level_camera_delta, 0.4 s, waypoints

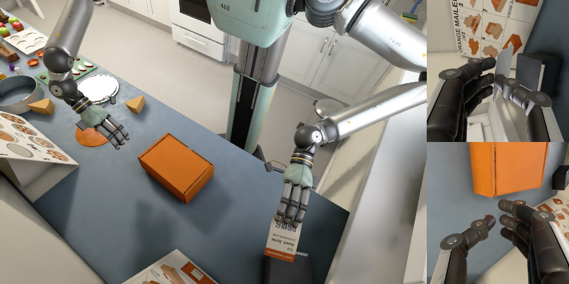R -308 658 467, 59 73 -34, 61 -68 -40, 4, tips 0 -12 145, 23 10 147, 0 10 146, -23 10 146. L 212 606 189, -33 35 -88, 12 94 33, 0, tips 0 3 141, 23 -11 147, 0 -10 144, -23 -12 146. Base. Camera 1672, 2 81 58, 100 -3 0

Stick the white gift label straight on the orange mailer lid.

R527490503462445529501t500500500i500500500m500501500r500501500 L407497565508513497500t500496498i500500500m500508497r500500500 B500500500
